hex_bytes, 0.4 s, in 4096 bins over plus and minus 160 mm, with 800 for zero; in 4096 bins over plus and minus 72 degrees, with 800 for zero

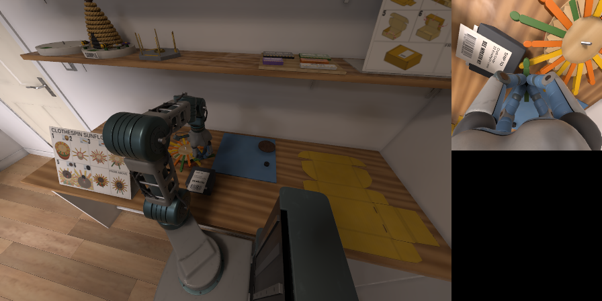R -115 535 525, 1 100 1, 45 -2 89, 8, tips 0 -14 158, 13 0 159, 0 13 158, -14 0 158. Base. Head -78 44. Camera 674, 0 69 72, 100 0 0

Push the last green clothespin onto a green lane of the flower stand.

CF44E27B48008015AEFFF800800800800800800800800800800800800800800800800800
